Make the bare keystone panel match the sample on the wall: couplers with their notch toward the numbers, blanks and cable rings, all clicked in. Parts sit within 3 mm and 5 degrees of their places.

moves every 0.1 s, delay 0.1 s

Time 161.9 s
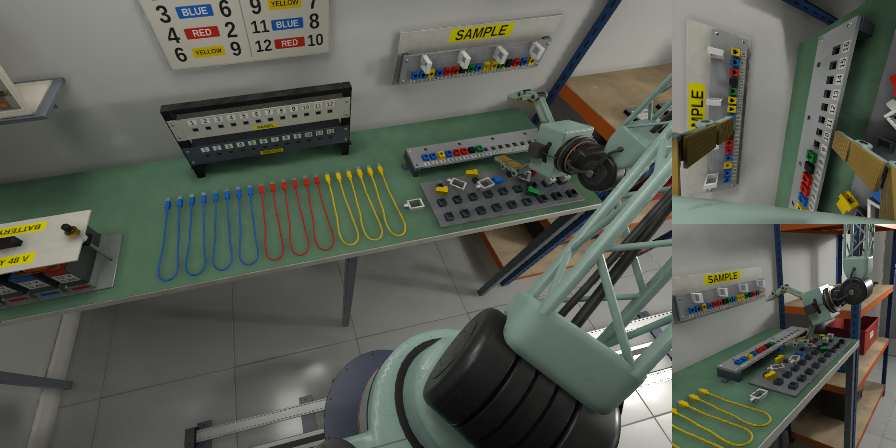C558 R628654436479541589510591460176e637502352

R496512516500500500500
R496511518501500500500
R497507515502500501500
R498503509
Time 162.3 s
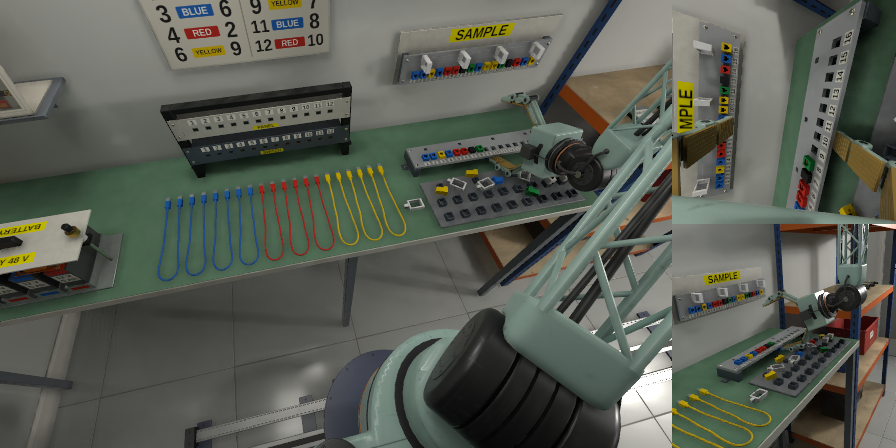C558 R627659441478540589509592461176e637508357

R499501503501501500500
hold
hold
R499501506
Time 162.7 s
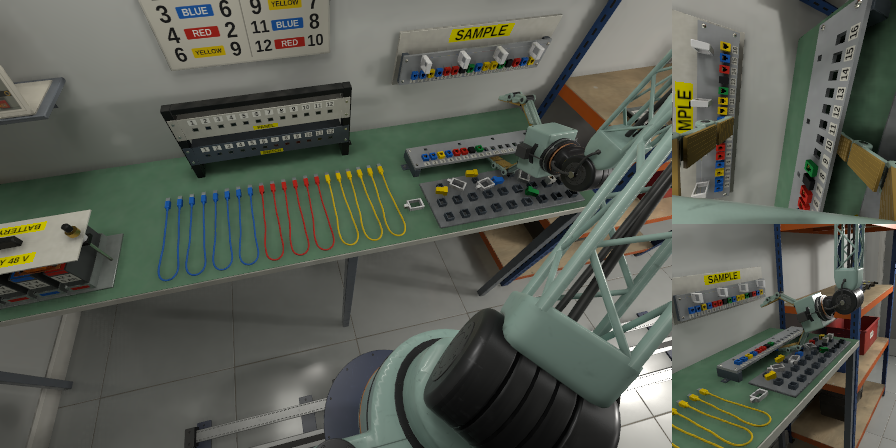C558 R626660444479538590509592463176e637510359

R498502512
R498502513502500500500
R498500509505501501500
R499499506508501502500
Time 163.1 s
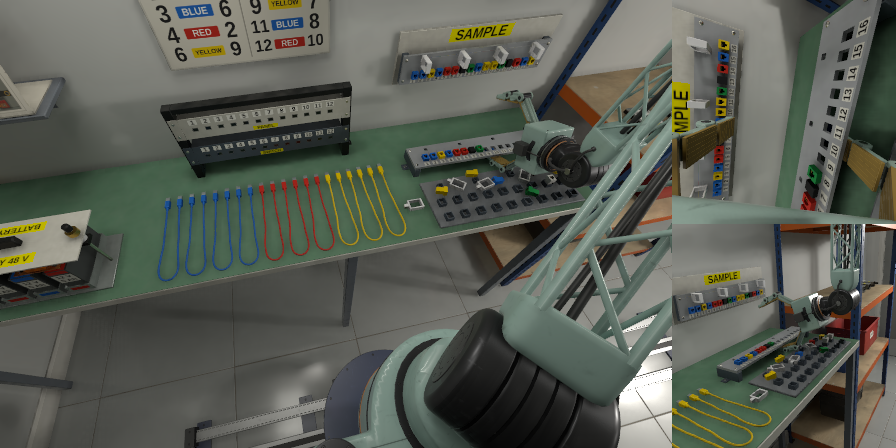C558 R626660447479538590509593463176e636511361

R499496505510500502500
R499495504509500502500
R499496505508500501500
R499497505507500501500
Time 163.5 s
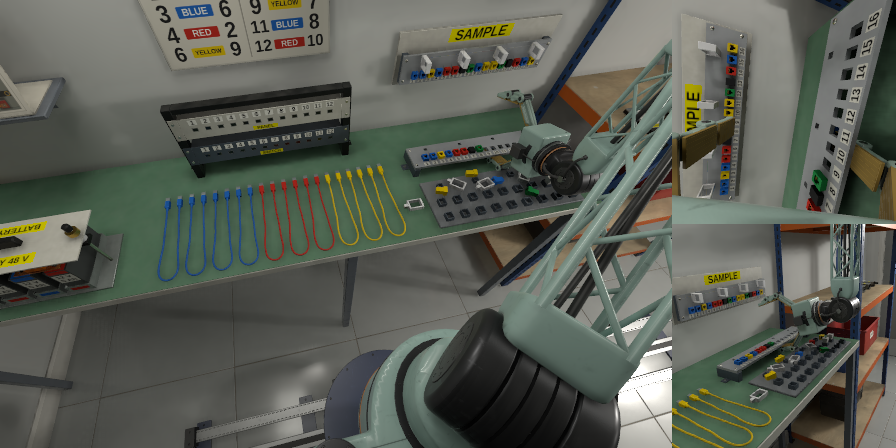C558 R625659449478528593506596472175e638517364

R500497504507500502500
R499496504509500502500
R499496506509500502500
R498497508508500502500
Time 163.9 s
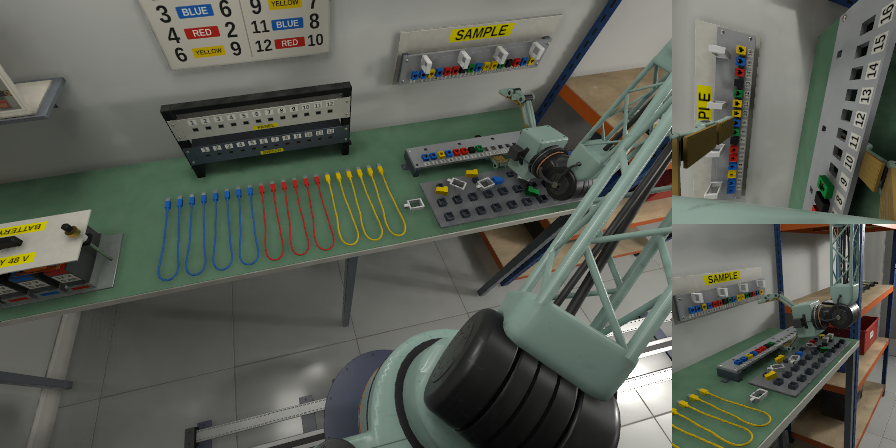C558 R625657451478519596505598481176e640523366

R497497509507500502500
R499499502503500501500
R501499493498500499500
R502501491495500499500
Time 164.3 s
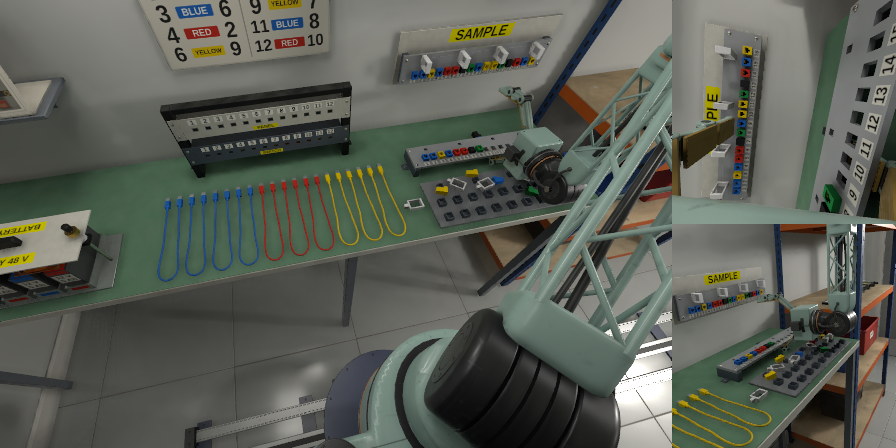C558 R624656453477512597503599488176e641528369

R502504494493500499500
R502502494492500498500
R501503496492500498500
R501504497493500498500
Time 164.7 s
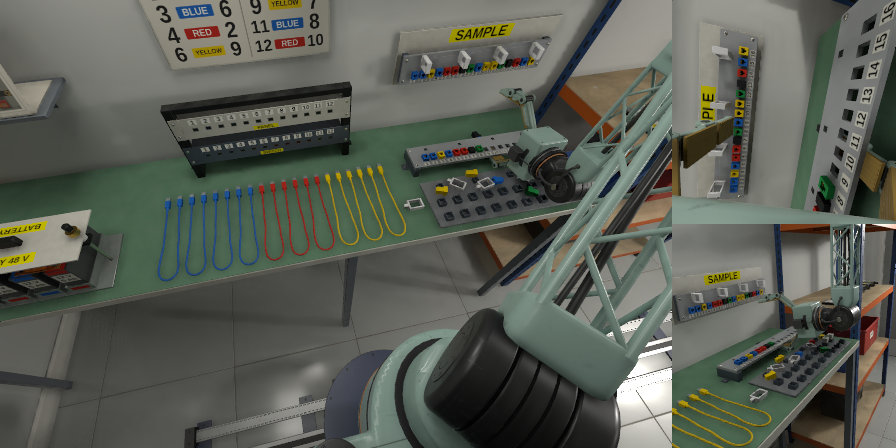C558 R625657451478519596504598481176e641523366

R501502495493500498500
R501504497492500498500
R500505497491500498500
R501503495492500498500
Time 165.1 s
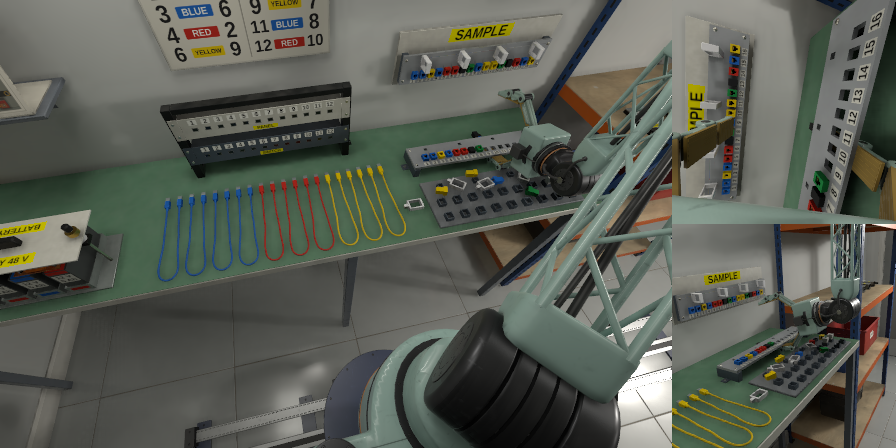C558 R625659449478529593507596472175e638517364

R502501492493500499500
R503499488
R503497486498500499500
R503496485498500499500
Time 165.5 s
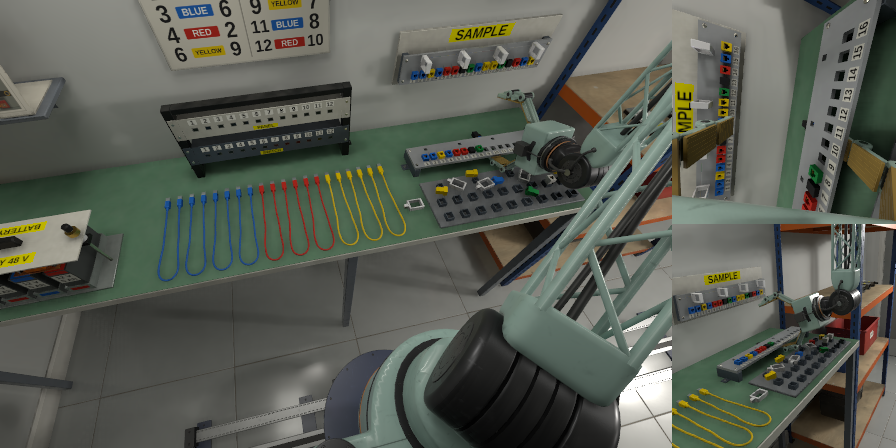C558 R626660446479537590508593463176e636510360

R503495485497500499500
R504492483
R504489483
R502487489
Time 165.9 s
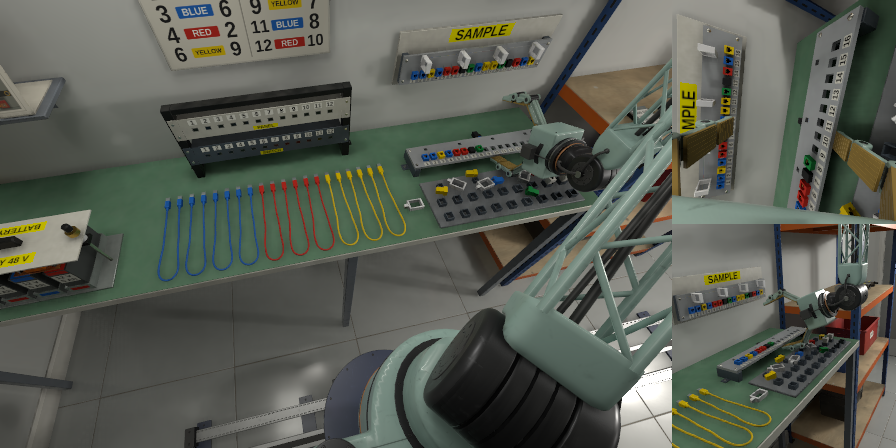C558 R627657439480540589510592461176e637505355

R501486497
R500491501
R500497500
hold
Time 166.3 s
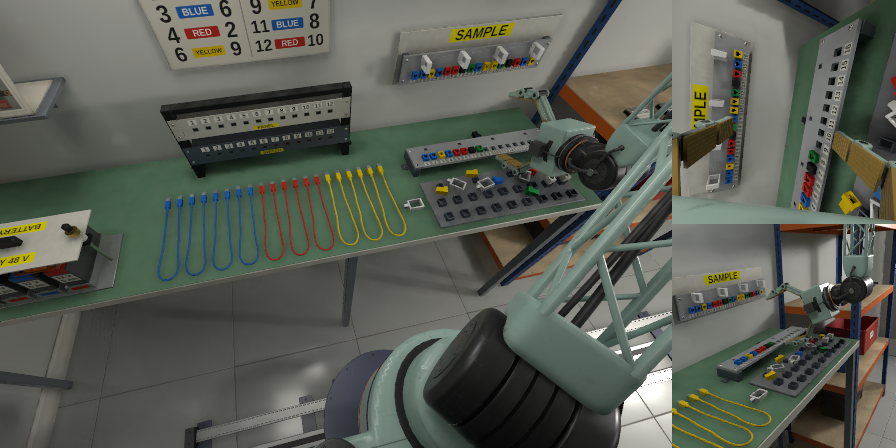C558 R628652436480541589510591461176e636500351

hold
R500490500
R500480502499500501500
R498477507495499502500
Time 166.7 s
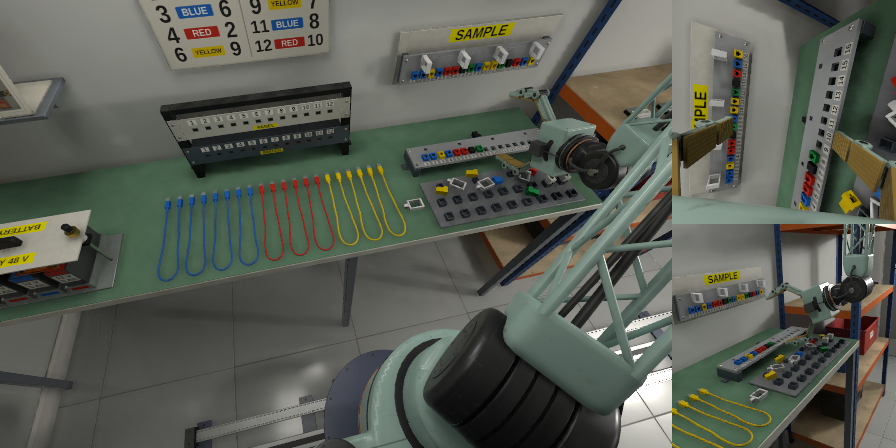C558 R628651436480540589509592461176e636499350

R497484514490499503460
R496494517486500504460
R495503517483502504460
R496508516482503504460
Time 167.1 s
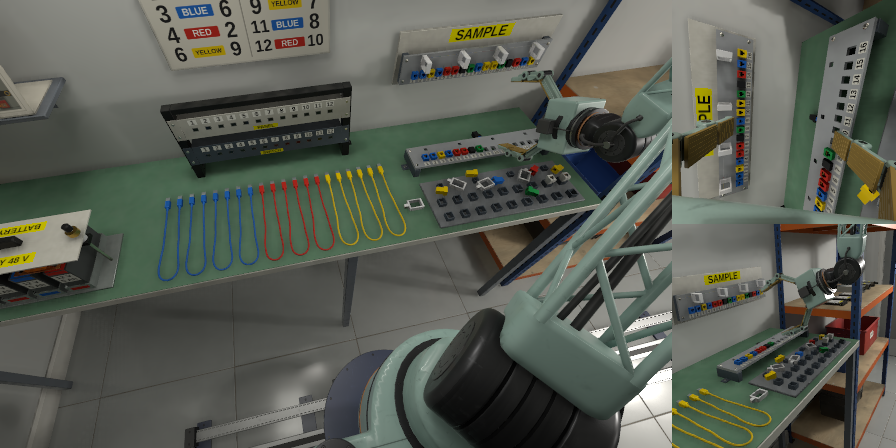C558 R627644441477550583505586450170e626488346

R496508515482504504460
R498507513482506503460
R498507512483506502460
R498506510485506501460
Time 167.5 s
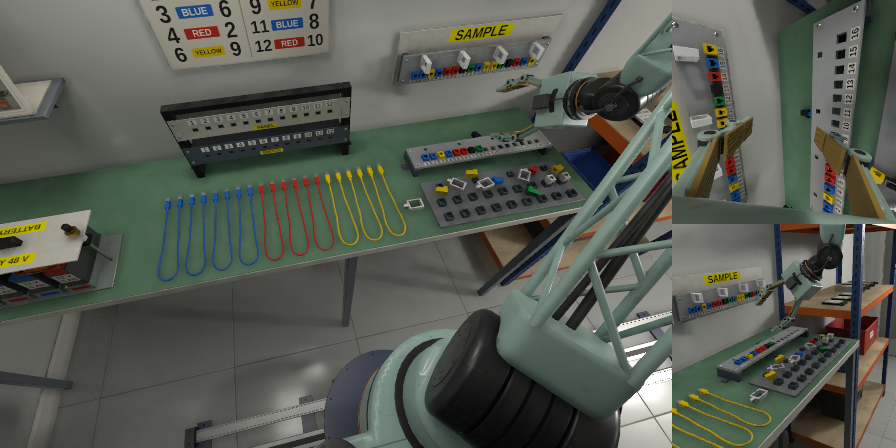C558 R625648447477569569497570429113e616483348

R498507509486506500462
R497507510487506500500
R498506509488507500500
R499506508489507499500
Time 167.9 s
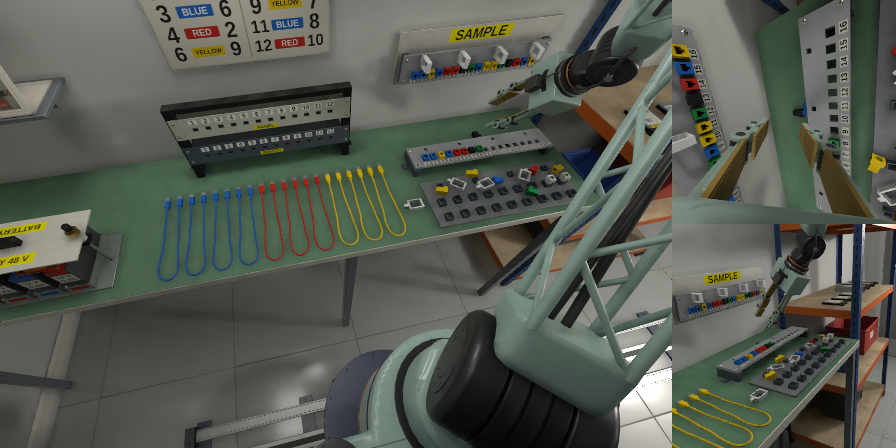C558 R624651452480582554490553416060e608482352

R498506508490506499500
R498506508491506499500
R499508508491507499500
R498508508491507499500
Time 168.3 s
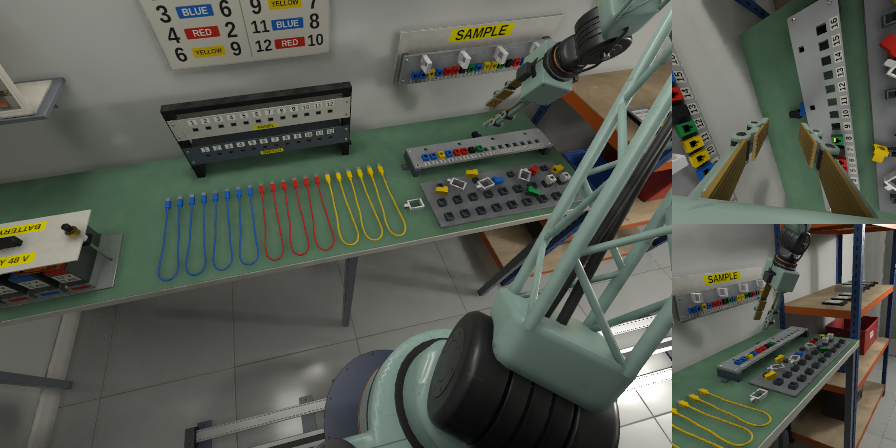C558 R624653455485589543482540410060e603483356

R498511508491507498500
R498515507492507497500
R499513505495505497500
R500506502498503498500
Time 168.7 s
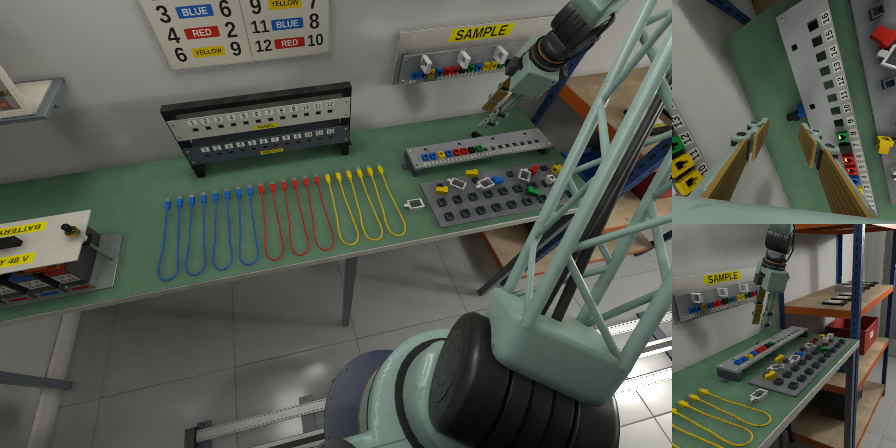C558 R623658459491594532473529408060e599488363

hold
hold
R500500498500499499464
R500497490499498498500
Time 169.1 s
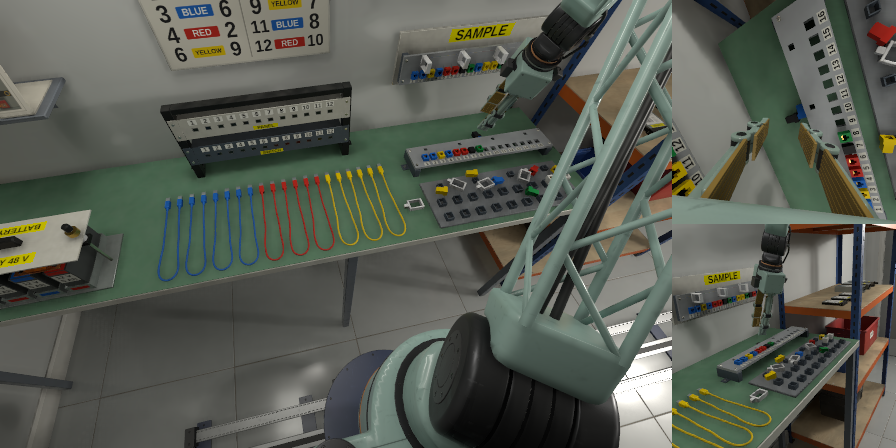C558 R623660459493595530472527408060e598489364

R500495480498497497500
R501496468496495494500
R501500461493493491500
R500502458492491490500
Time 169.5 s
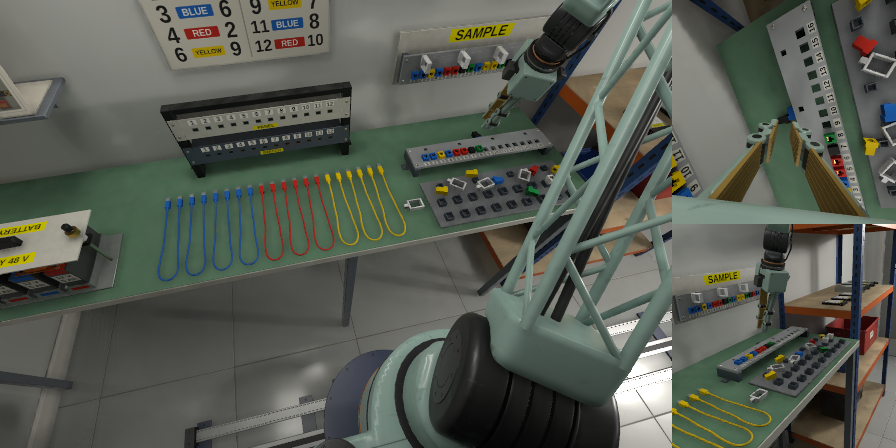C558 R623658451497596528478526406024e596484361

R500503458491490489500
R500503460490490488500
R500503464490491489500
R501502464491492489500
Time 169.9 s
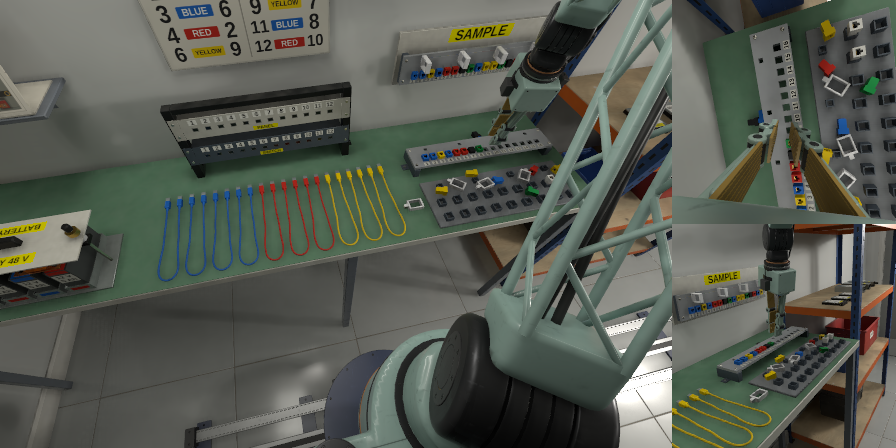C558 R623659433508598519495519402024e591479356

R501503463491492489500
R500503464491491489500
R501505463491492490500
R503507464492494491500
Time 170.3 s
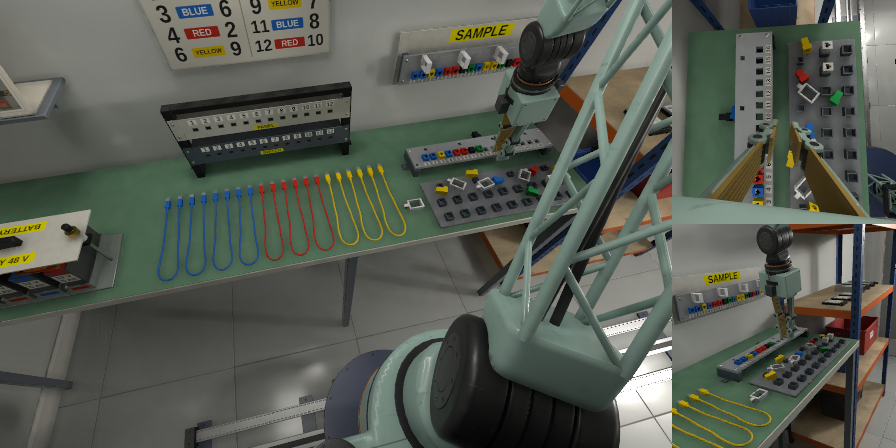C558 R624660418521597511510509401024e586475355

R504512473495496494500
R505516485496497496500
R504513494
hold
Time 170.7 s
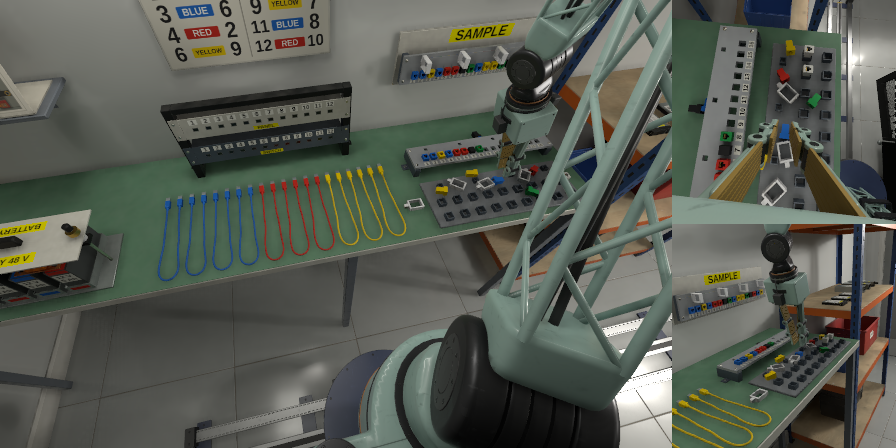C558 R626665407529595506518501402024e585476356

hold
R500500500
hold
R501504500
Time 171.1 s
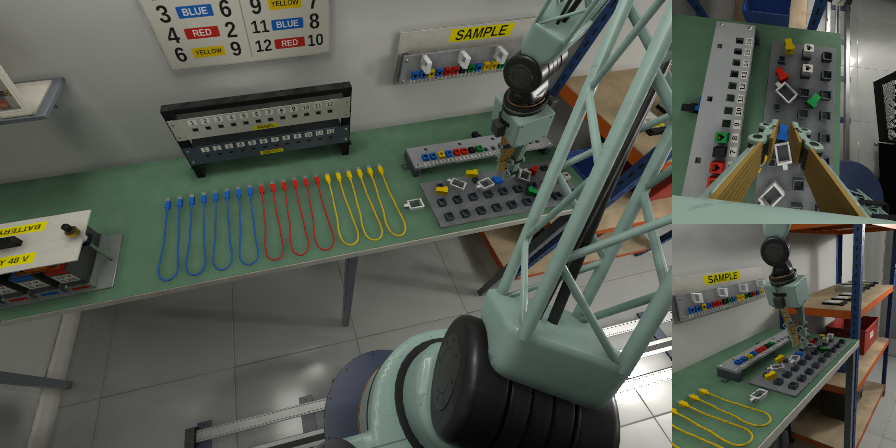C558 R626666406530595505518499402024e585477357

R502509500
R504513501
R505514501
R504513501
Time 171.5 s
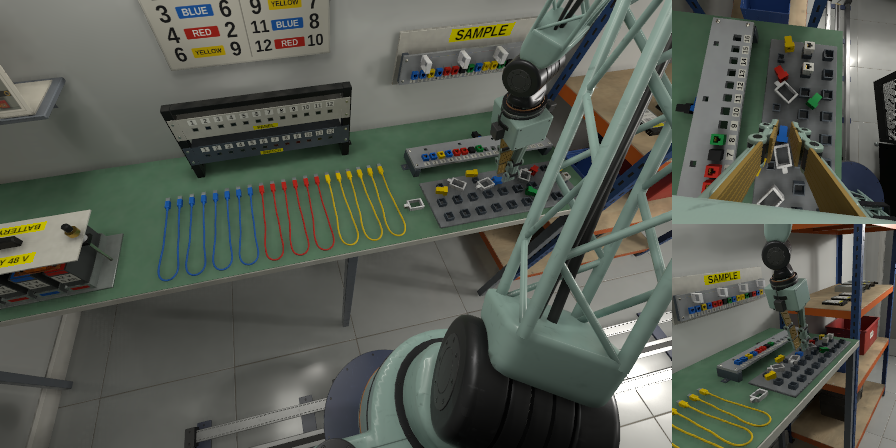C558 R627669406530595505518499402024e586480360

R503510500
R502506500
R501503500
hold
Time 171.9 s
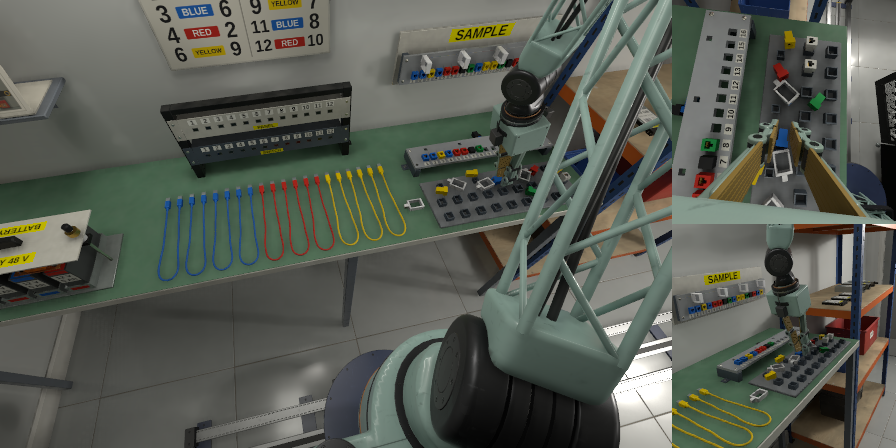C558 R628674406530595505518499402024e588483363

R500500500
hold
R500500500500501500476
hold
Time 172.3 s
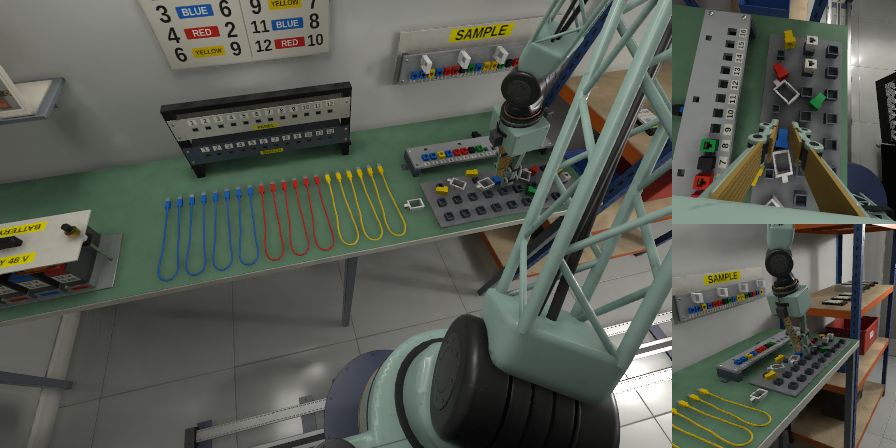C558 R628674406530595505518499402024e589483363

hold
hold
hold
hold
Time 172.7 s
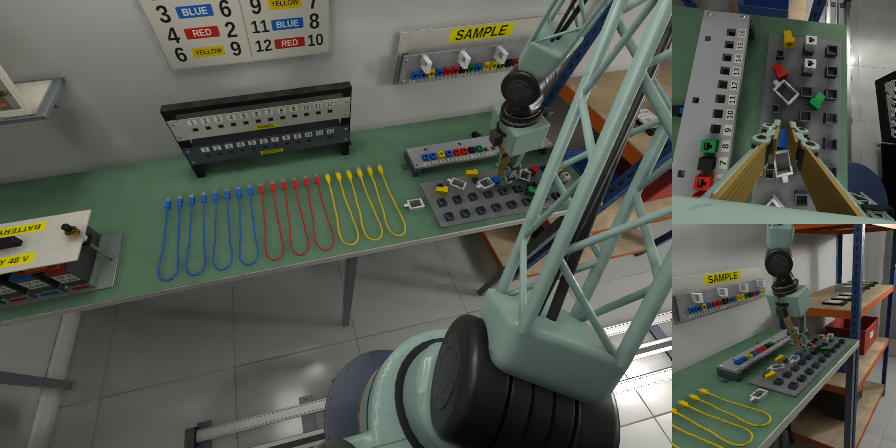C558 R628674406530595504517499401015e588483363

R500499500
R500492501
R501483502
R505480511500499500500
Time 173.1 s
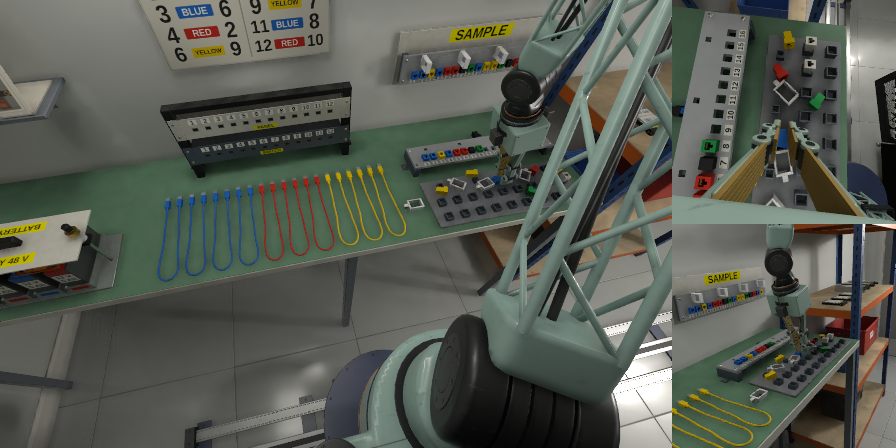C558 R628673406530595505517499401015e588482362

R511482523
R517487534
R519489540500499500500
R521491544501498499500
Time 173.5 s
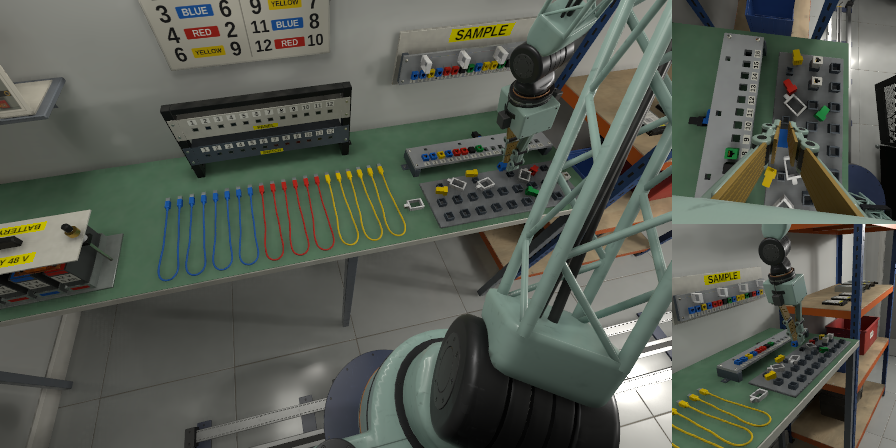C558 R632665415530595504518499402015e588480360

R521492544502498499500
R521493543502498499500
R520493541502498499500
R518495537502498498500
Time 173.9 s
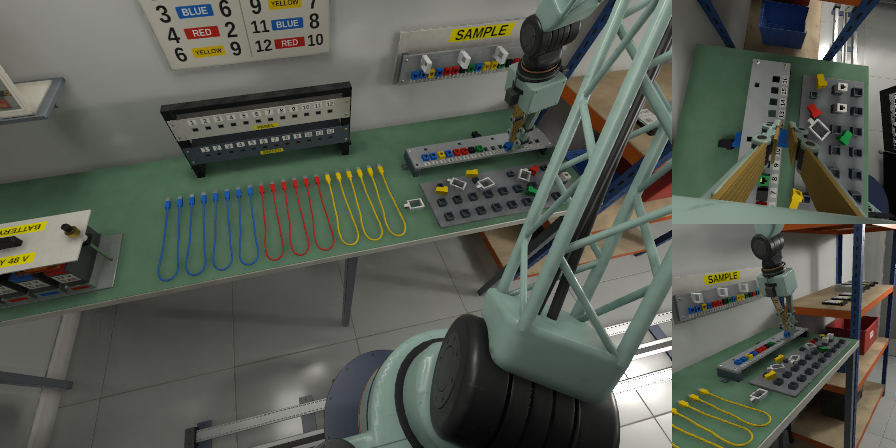C558 R641662434529596504520498402015e591486365

R516498532502498498500
R512505524
R508510515
R504508507
